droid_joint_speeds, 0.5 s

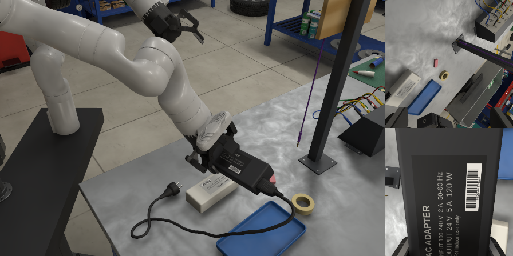R joints 64 37 68 96 -59 50 -23, 613 -95 187, 45 21 -87, -62 -63 -47, 64. L joints -1 -4 -11 115 -30 23 -77, 530 183 325, 68 -31 -66, 72 13 68, 85. Camera 549 -684 730, -1 79 -61, 100 1 0

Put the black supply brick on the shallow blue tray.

[-0.17, 0.20, 0.07, -0.33, 0.04, 0.38, -0.86, 0.40, 0.00, 0.00, 0.00, 0.00, 0.00, 0.00, 0.00, 0.00]
